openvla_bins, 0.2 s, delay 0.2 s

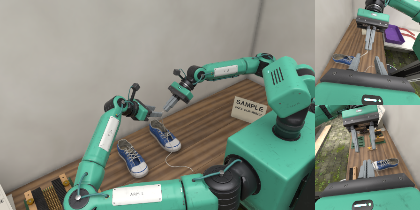R 40 15 1148, -66 75 -4, -58 -47 67, 2. L -8 28 1115, 73 10 68, 57 47 -68, 44. Base. Camera 1073, -3 -81 -59

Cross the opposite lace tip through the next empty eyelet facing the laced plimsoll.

128 128 128 128 128 128 0 134 129 134 128 128 128 85 128 128 128
